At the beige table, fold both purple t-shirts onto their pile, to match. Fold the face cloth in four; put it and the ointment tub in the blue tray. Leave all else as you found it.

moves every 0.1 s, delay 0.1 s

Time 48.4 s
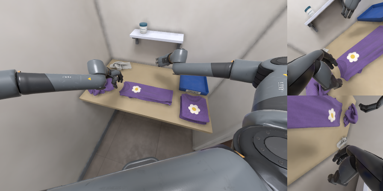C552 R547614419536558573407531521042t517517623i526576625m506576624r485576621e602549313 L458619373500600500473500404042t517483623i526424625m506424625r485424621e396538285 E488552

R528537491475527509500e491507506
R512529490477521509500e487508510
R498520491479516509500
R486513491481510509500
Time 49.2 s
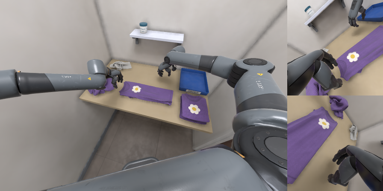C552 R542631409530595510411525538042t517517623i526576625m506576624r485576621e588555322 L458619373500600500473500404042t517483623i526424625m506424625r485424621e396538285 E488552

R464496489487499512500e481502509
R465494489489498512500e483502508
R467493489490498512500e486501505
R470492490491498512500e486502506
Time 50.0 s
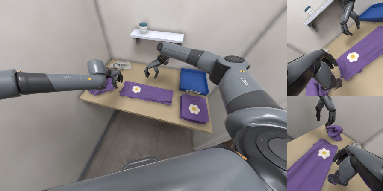C552 R515626400499599483404504528042t517517623i526576625m506576624r485576621e576556327 L458619373500600500473500404042t517483623i526424625m506424625r485424621e396538285 E488552

R489495496497499505500e495502502
R492497497498499503500e496501501
Re498499500
hold
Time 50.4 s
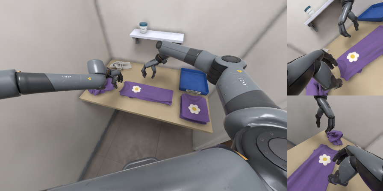C552 R511624398495598480403500526042t517517623i526576625m506576624r485576621e574556327 L458619373500600500473500404042t517483623i526424625m506424625r485424621e396538285 E488552

hold
hold
hold
Rt500494500i501506500m500506500r499506500 L503500499500498500500t500506500i501494500m500494500r499494500
Rt500491500i501509500m500509500r499509500 L506500497500495499500t500509500i501491500m500491500r499490500
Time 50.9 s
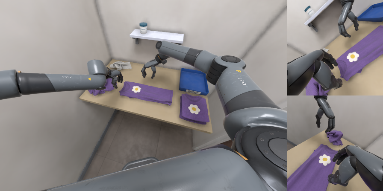C552 R511625399495598480403500526042t517517623i526576625m506576624r485576621e574556327 L458619373500600500473500404042t517483623i526424625m506424625r485424621e396538285 E488552

R500500500 L510500495500492498500r499492500
R500501500500500501500 L513500494501489498500
R500501501 L516501494501487498500
R501502501 L517502493501485498500
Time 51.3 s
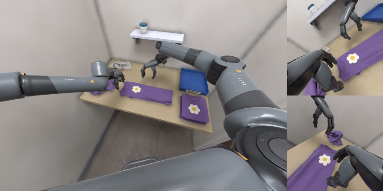C552 R511625399494598480403500526060t517509623i527585625m506585624r484585621e574557327 L462620371502600501487501401059t517491623i527415625m506415625r484415621e397542286 E488552

L518502494501484497500
R500502500 L518503494500484497500
R500502501 L518503494500485497500e513505511
R500503501 L517504494500485498500
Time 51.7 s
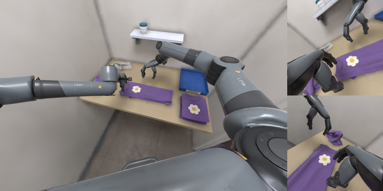C552 R512626399494598480404500526060t517509623i527585625m506585624r484585621e573557327 L470620369506600502511502401060t517491623i527415625m506415625r484415621e401546290 E488552

R500503501 L517504495501485498500
R500503500 L517504496501485497500
R500503500 L516505496500484497500
R500503501 L516504496500484498500
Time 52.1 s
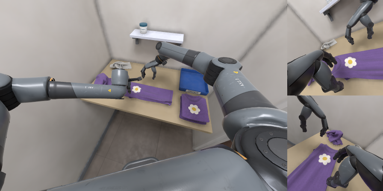C552 R512627399494598480403500526060t517509623i527585625m506585624r484585621e573558327 L477622367509600505530502405060t517491623i527415625m506415625r484415621e406549293 E488552

R500503501 L516504496501485498500
R501503501 L516505496501485498500
R501503500 L515506496501485497500e520508510
R500503500 L515505497501484497500
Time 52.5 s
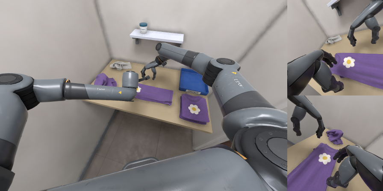C552 R512629400494598480404500526060t517509623i527585625m506585624r484585621e572559327 L484624365511599508554501416060t517491623i527415625m506415625r484415621e416554299 E488552

R500504500 L515505497500484498500
R500503501 L516505498501485499500
R500504501 L517507499501485500500
R500504501 L518507500501484500500
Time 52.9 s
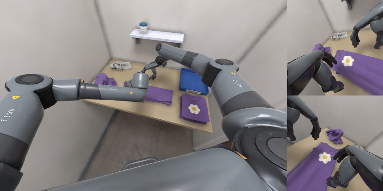C552 R512630400494598480403500526060t517509623i527585625m506585624r484585621e571560328 L491627364512599512572500431060t517491623i527415625m506415625r484415621e426558303 E488552

R500504500 L518507501501484499500
R500504500 L517508502501485499500
R500505500 L515509503501485499500e530507503
R500506500 L514510504502484499500e531508501
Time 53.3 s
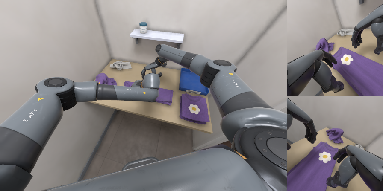C552 R512632400494598480403500526060t517509623i527585625m506585624r484585621e570561328 L498630365509598516587500450060t517491623i527415625m506415625r484415621e439563305 E488552

R500507500 L511510504502484500500
R500509500 L509513503501485500500
R500512500 L506516504501490499500
R499516498 L503518505501495499500
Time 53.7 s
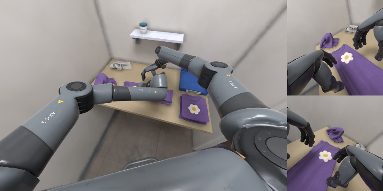C552 R512636400494598480403500526060t517509623i527585625m506585624r484585621e568563328 L503636367506598519596500471060t517491623i527415625m506415625r484415621e450569304 E488552

R498520496 L500521505500498500500
R499522496 L501522503
R499519496 L501518502
R500514497 L500513502501500500500
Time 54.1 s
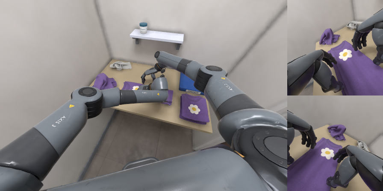C552 R512644399494598480403500526060t517509623i527585625m506585624r484585621e566568327 L504645369505598519596500474060t517491623i527415625m506415625r484415621e455573302 E488552

R499507499 L500506501
hold
hold
L500500500
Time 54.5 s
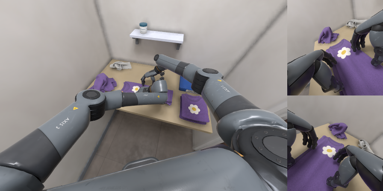C552 R511647398494598480403500526060t517509623i527585625m506585624r484585621e564569327 L504647369505598520596500474060t517491623i527415625m506415625r484415621e456574301 E488552

R500500499 L500501500
R500506499500501501500 L500506501499500501500
R500512499501501502500 L501512501499500502500
R500515499502500502500 L501515501499500503500
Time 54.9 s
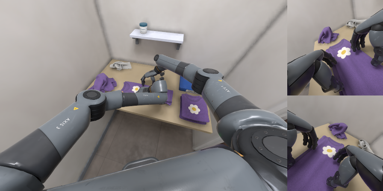C552 R511649398493598480404499527060t517509623i527585625m506585624r484585621e564570326 L503649370504598520596501474060t517491623i527415625m506415625r484415621e459575301 E488552

R500515499502500501500 L500514501499500503500
R499510499502500501500 L500509500
R499506499 L500505500
R500504499
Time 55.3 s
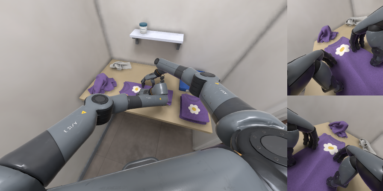C552 R511654398491598483404496527060t517509623i527585625m506585624r484585621e563573325 L503653370501598518596504474059t517491623i527415625m506415625r484415621e462577299 E488552

R499504499
R500505500
L500503501t500500501m500499500
R500504499
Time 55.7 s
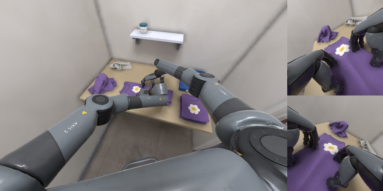C552 R511654398491598483404496527060t517508623i527585625m506585624r484585621e563573326 L503654370502598519596503474060t517491623i527415625m506415625r484415621e463577299 E488552

hold
Rt500501501 L500504501t500501500
hold
Rm500501501 L500503500
R500505500
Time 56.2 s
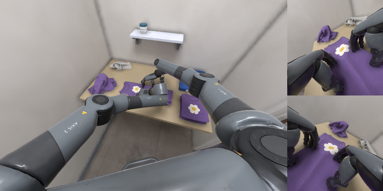C551 R511654398492598484404496527060t516508624i527585625m506585624r484585621e563573326 L504654371502598519596503473060t517491624i527415625m506415624r484415621e463577300 E488552

hold
Rt500502500i500498500m500499500r500496500
Rt501508500i500495500m500498500r501494500
Rt501513499i499492500m500496499
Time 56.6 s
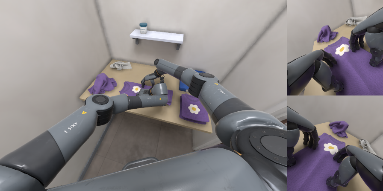C552 R511654398492598484404496527059t517508624i527584625m506584625r484583621e563573326 L504654371502598519596503474060t517491624i527415625m506415624r484415621e463577300 E488552

Rt501517498i499491499m500494499r500496500 Lt500499499i500503500m500502500r500503500
Rt502529494i499484497m500489498r500495500 Lt500496500i499505500m500505500r500505500
Rt503537488i498478495m500484498r501493500 L500504501t500495500i499505500
Rt503531488i498480495m500484498r501492500 Lt500495500i500505500m500505500r500505500
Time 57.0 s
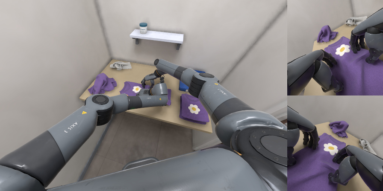C552 R511655398491598483404496527023t519533621i525568623m506576623r485576621e563574326 L504654371502598519596503473055t517490623i527419625m506418624r484419621e463577299 E488552

R501503500t502519492i499484496m500486498r501490500 Lt500495500i500505500m500505500r500505500
R501504500t501515493i499484495m500489498r501491500 Lt500495500i500505500m500505500r500505500
Rt502517492i498482494m500490498r501492500 L500503500t500495500i500505500m500505500r500505500
Rt502519491i498481493m500490498r501494500 Lt500495500i500505500m500505500r500505500
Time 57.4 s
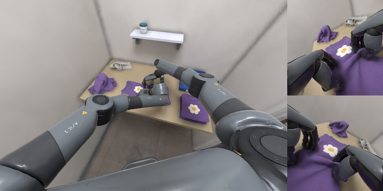C552 R511655398491598484404496527002t519544618i525563623m506563622r486565621e563574326 L504654371502598519596503474046t517487623i526424625m506423624r485424621e463577299 E488552

R501505500499500499500t502520491i498480493r500495500 Lt499495500i500505500m500504500r500505500
Rt502521489i498479492m500490497r500495500 L500504500t499495500i500505500m500504500r500505500
Rt503522489i498478492m500490497 Lt499495500i500505500m500504500r500505500
R502505499m500489496r500496500 Lt500495500i500505500m500504500r500505500
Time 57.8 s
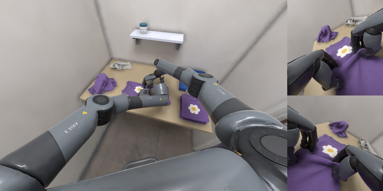C551 R511655398491598484404496527001t519544618i525562624m506561623r486559621e562574326 L504654371502598519596503474037t517483624i526430625m506428624r485431621e463577299 E488552

Rt503523488i498477491 Lt500495500i500505500m500504500r500505500
Rt503524487m500489496r500497500 Lt500495500i500505500m500504501r500505500
Ri498477490 Lt500495500i499505500m500504501r500505500
Rm500488496 Lt499494500i499506500m500504500r500505500
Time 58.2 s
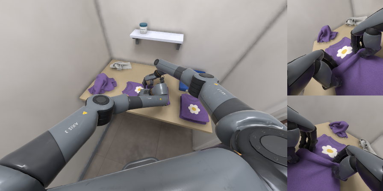C552 R511655398491598484404496527001t519544619i525562624m506560623r487557621e563574326 L504654371502598519596503474029t517480624i525435625m506432624r486436621e463577299 E488552

R502505500i498476490 Lt499494500i499506500m500505500r500505500
Rt503525487 Lt500494500i499506500m500505500r500506500
Rr500499499 Lt500494499i499507499m500504500r500506500
Rt503526486m500488495 Lt500493499i499507499m500505500r501506500
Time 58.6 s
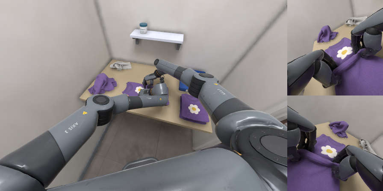C551 R511654398491598484404496527001t519543619i525561625m506560624r487555621e562574326 L504654371502598519596504474017t517474624i525441625m506439624r487444621e463577299 E488552

Ri498475489r500498500 Li499507499m500505500r501506500
Lt500494500i499507499m500504500r501506500
R502505500r500499500 L500505500t500499500i499507499m500505500
Li500502499
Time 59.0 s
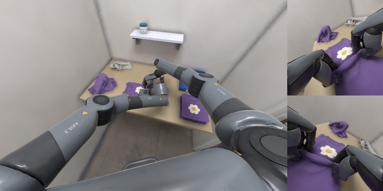C551 R511654398491598484404496527001t519543619i525561625m506560624r487554621e562574326 L504654371501598519596504474010t517471624i524446626m506444624r487451622e463577299 E488552

L501504500m500505500
Lm500505500
Lm500505500
Lt500495499i500502499m500500499
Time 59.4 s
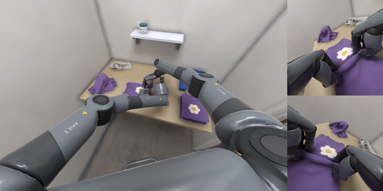C551 R511654398491598484404496527001t519543619i525561625m506560624r487553621e562574326 L503654371501598519596504474008t517473624i524449625m506448625r487453621e463577299 E488552

Lt501479495i499512496m500504498
Lt503465487i498520491m500508495
Lt506456479i498525486m500512493
hold
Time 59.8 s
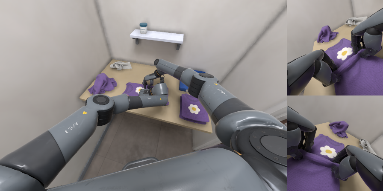C552 R511654398491598484404496527001t519543619i525561625m506560624r487553621e562574326 L504654371501598519596504474003t517469624i524450625m506449624r487453621e463577299 E488552

Lm500511494
L500505500
Lm500512494
L500504500
Rm500487495
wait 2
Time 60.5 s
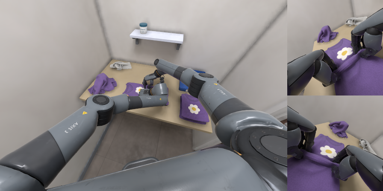C551 R511654398491598484404496527001t519544620i525561625m506560624r487553621e562574326 L504654371501598519596504474002t517468623i524449625m506449624r487453621e463578299 E488552

Rt503527486
hold
hold
Ri498474489r500499500
R501505500t503527485
hold
Rm500487495
hold
hold
R502505500m500486494
Ri498474488
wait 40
R502502500 L500502500
R502499500 L500499500
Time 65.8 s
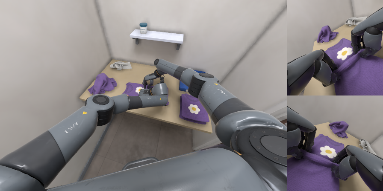C552 R511654398491598483404496527000t519543620i525561625m506559625r487553621e563573326 L504654371501598519596504474002t517468623i524449625m506449624r487453621e463577299 E488552

R501493500499500499500t503528485r500499500 L500494500499500499500
R501487500 L500488500
R501483500499500499500t502523489i498477491m500488495 L499483499
R500481500499500499500t501516493i498481493m500490496 L500481499500500499500m500512494e490487507
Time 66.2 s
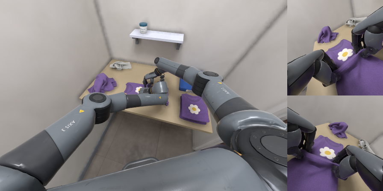C552 R511649398493598482404498527000t519543620i525561625m506559625r487552621e567571326 L504649370502598518596503474002t517468623i524449625m506450624r487453621e460575300 E488552

R500480500499500499500t500510497i499485495m500492497 L499481499e490485507
R500480500i499485495r500499500 L499481500
R500480500 L500480500t506459480
R500480500t501513495i499486495m500493497 L501480500e494487504
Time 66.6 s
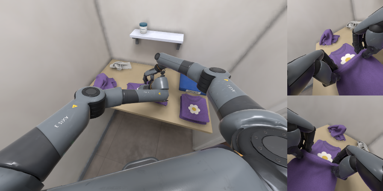C552 R511641398494598481404499527002t518541622i525559625m506558625r487551621e571566326 L503641370503598518596502474002t517468623i524449625m506450624r487453621e456570303 E488552

R500480499 L500481500e495484505
R500480499500500499500 L499481500500500499500m500512493
R500480500 L499481499
R500480500 L500481499
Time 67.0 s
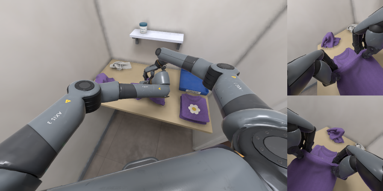C552 R511632398494598482404499527001t518541622i525559625m506558625r487551621e574562326 L503632370504598518596501474002t517468623i524449625m506450624r487453621e453564305 E488552

R500480500e505487501 L500481500
R500480500 L500480500
R500481500 L500480500
R500480499 L500481500
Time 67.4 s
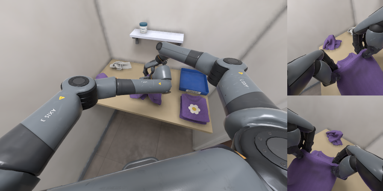C552 R511623398494598482404499527001t518541622i525559625m506558625r487551621e577557326 L503623370504598518596501474002t517468623i524449625m506450624r487453621e451561306 E488552

R500480500 L500480500
R500480500 L500480500
R500480499 L500480500
R500480499499500499500 L500481499e498486502
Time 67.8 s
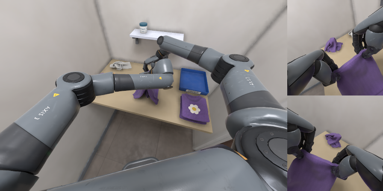C552 R511615398494598482404499527001t518541622i525559625m506558625r487551621e579553326 L503615370504598518596501474002t517468623i524449625m506450624r487453621e450557306 E488552

R500480500 L500480499e498481502
R500480500 L500480500e498478501
R500481499 L499480500499500499500e499477502
R500480500e502495500 L499479500e499475501
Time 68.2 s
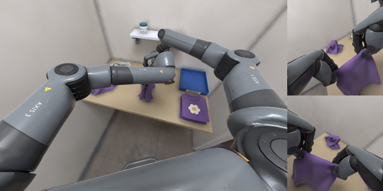C552 R511606398495598481404500527001t518541622i525559625m506558625r487551621e579550326 L503607370505598518596500474002t517468623i524449625m506450624r487453621e450549307 E488552

R500480500e501490500 L500479500e502475500
R500481499 L500480500e501478499
R500482500 L500482499e501482499
R500485500 L500485499
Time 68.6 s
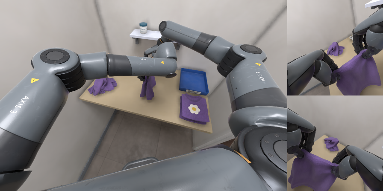C552 R511599398495598481404500527001t518541622i525559625m506558625r487551621e580546326 L503599370505598518596500474002t517468623i524449625m506450624r487453621e450541307 E488552

R500488500 L500488500
R499491500 L499491501e501491499
Le501492499
L500498499
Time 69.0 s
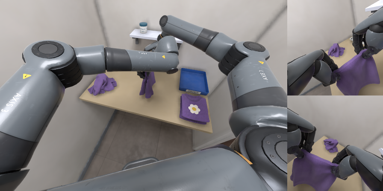C552 R511594398495598481404500527001t518541622i525559625m506558625r487551621e579544326 L503594370505598517596500474002t517468623i524449625m506450624r487453621e450536306 E488552

hold
hold
L500500500
hold
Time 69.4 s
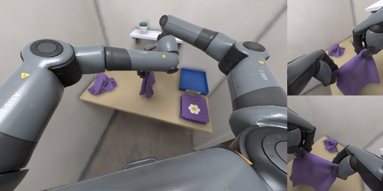C552 R511594398495598481404500527001t518541622i525559625m506558625r487551621e579544326 L503594370505598517596500474002t517468623i524449625m506450624r487453621e450535306 E488552

hold
hold
hold
hold
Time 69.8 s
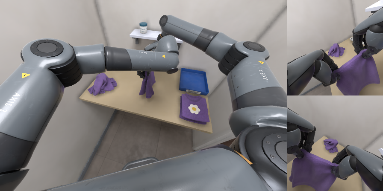C552 R511594398495598481404500527001t518541622i525559625m506558625r487551621e579544326 L503594370505598517596500474002t517468623i524449625m506450624r487453621e450536306 E488552

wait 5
Re501504499
Re502515500
Re501522499
Re498524500
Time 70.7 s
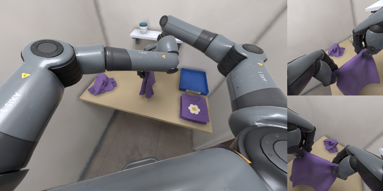C552 R511594398495598481404500527001t518541622i525559625m506558625r487551621e580550326 L503594370505598517596500474002t517468623i524449625m506450624r487453621e450536306 E488552

R500499500e496526499
Re494523500
R500500499501500499500t501515495i499485495m500493497e493523500
R500499500t501513495i499486495e490524499
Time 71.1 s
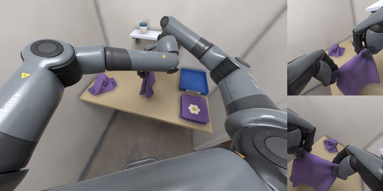C552 R511594398495598481404500527001t518541622i525559625m506558625r487551621e578560326 L503594370505598517596500474002t517468623i524449625m506450624r487453621e450536306 E488552

Re487524499
R500500500t501514495i499485495r500499500e486521499
hold
hold
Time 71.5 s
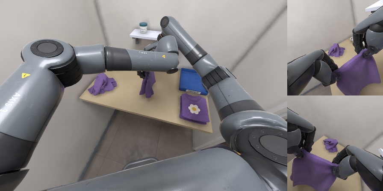C552 R511594398495598481404501527001t518540622i525559626m506558625r487551621e573567325 L503594370505598517596500474002t517468623i524449625m506450624r487453621e450536306 E488552

Rt501515494m500492496
Rr500499500
Rm500492497
hold
hold
